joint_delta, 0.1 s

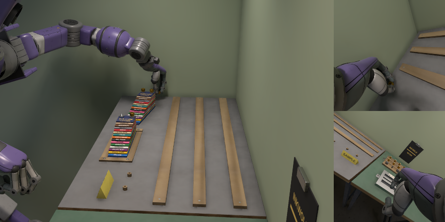R joints 131 117 -85 130 -94 67 -165, 349 -432 123, 0 0 -100, 100 0 0, 16, tips 17 25 107, 17 69 108, 6 44 74, -10 40 66. L joints 138 72 -117 88 58 -71 83, 545 527 44, 0 0 -100, -50 -87 0, 7, tips 15 -34 124, 24 -56 125, 7 -57 126, -10 -40 60. Torso joints 356. Base. Camera 706 -1086 558, -7 93 -35, 100 8 0

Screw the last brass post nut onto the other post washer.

R500500500500500500500501t500500500i500499500m500500500r500500500 L536498531519513422497493t501491497i499504499m499504498r500499497
